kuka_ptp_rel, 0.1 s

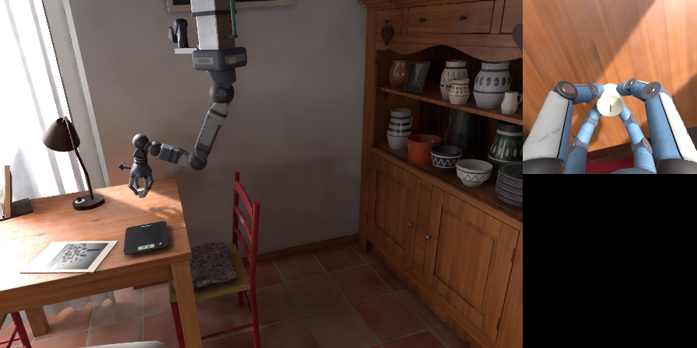R joints -36 20 102 -2 -112 139, 353 251 76, 14 9 -99, -19 -97 -11, 30, tips 0 -22 146, 23 0 146, 0 24 146, -23 0 146. Torso joints 412. Base. Camera -1111 1261 788, 55 -75 -37, -82 -57 -6

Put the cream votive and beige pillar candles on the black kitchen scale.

PTP_REL {A1 -2.89, A2 0.76, A3 -1.23, A4 0.41, A5 0.37, A6 -0.18}
GRIP(15.8)
